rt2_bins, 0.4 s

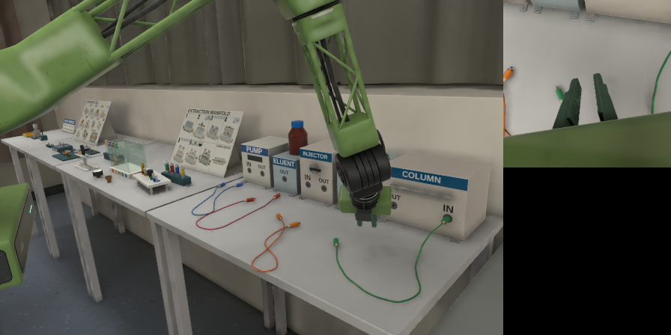R 917 -111 62, 43 41 -80, 70 -71 1, 23. Base. Camera 306 -784 489, 40 87 -28, 90 -43 -8

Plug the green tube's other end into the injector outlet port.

0 82 152 122 125 132 159 199 128 128 128
